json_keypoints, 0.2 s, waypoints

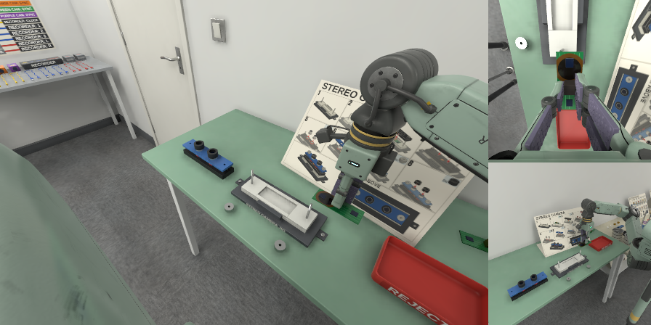R 574 74 140, 0 0 -100, 100 -4 0, 16. Base. Camera 221 54 476, 59 49 -64, 63 -77 0
{"arm": {"points": [573.1, 73.7, 260.0, 555.6, 74.9, 139.9, 591.7, 73.3, 140.1]}, "base": [0.0, 0.0, 0.000]}

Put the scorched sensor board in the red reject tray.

{"arm": {"points": [576.7, 17.8, 259.0, 561.6, 18.3, 138.9, 593.1, 16.9, 139.1]}, "base": [-0.1, -0.1, 0.000]}
